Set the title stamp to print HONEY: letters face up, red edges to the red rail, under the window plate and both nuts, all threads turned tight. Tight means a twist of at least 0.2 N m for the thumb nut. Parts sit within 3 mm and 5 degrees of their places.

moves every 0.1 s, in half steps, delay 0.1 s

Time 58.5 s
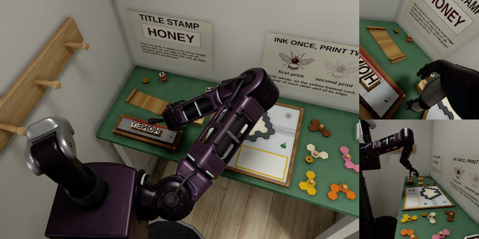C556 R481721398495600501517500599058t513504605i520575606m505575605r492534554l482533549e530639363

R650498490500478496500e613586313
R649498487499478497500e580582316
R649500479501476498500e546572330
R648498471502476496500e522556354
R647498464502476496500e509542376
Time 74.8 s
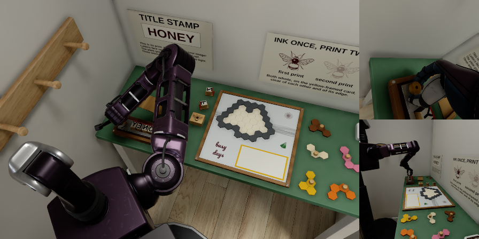C556 R422731409501600499462501593029t513516604i520557606m505558606r491536547l481535543e486649398

R500498500501388502500r500497503l501498503
R497498499499414503500t500501500r500498505l500499503e524480490
R496496500499444503500m501501500r500499503l501498504
R497498499499462503500r500500502l500500503
R499498498500466500500t499500500r500500502
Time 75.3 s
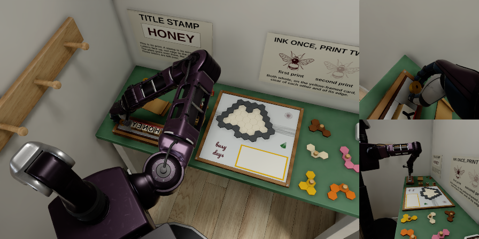C556 R422731409501600500407501537029t513518604i520561606m505560606r492534551l482534546e499651395

R502498499500468500500l500500501e469458502
R498498501502468499500r500500502l500500501e480482502
R498500501500466500500r500500502
R497500499500452500500l500500501
R501500497500436500500r500500502e543598498
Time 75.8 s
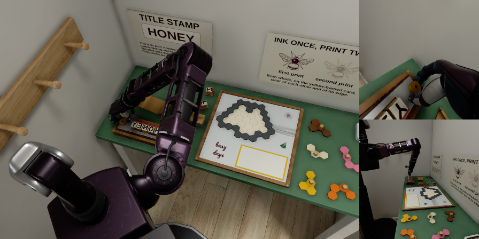C556 R422731410501600500401501510029t512518604i520561606m506561606r492534554l482534549e495646395

R502498496500426500500r500500501
R502498496500412500500
R498500497500396500500l501499501
R496500498498384501500
R496500498498384501500e405516519
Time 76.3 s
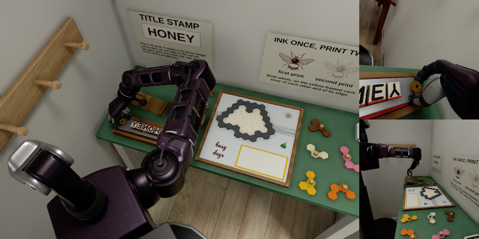C556 R422731409501600500415501447029t512518604i520561606m506561606r492534555l482533550e495663397

R498500497500394500500e407496515
R499498498502412499500e409474512
R500498500502444499500
hold
hold
